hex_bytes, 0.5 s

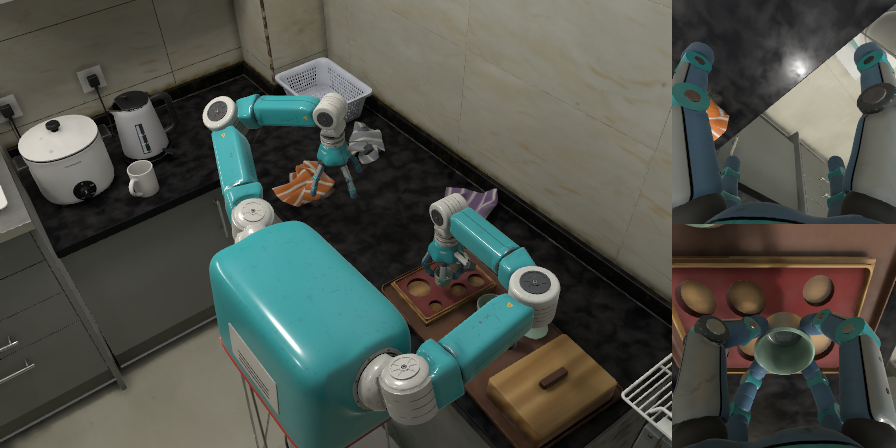R 191 1166 1022, -1 100 0, -97 -1 25, 39, tips 0 -26 123, 26 0 123, 0 27 123, -26 0 123. L -69 1017 1233, 0 100 1, 59 1 -81, 126, tips 0 73 123, 73 0 123, 0 -73 123, -73 0 123. Base. Camera 1259, -5 69 72, 100 7 0

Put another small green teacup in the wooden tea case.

4E487B843800800800CEB800800800800800800800800800800800800800800800800800800000800800800800800800800800800800800800800800800
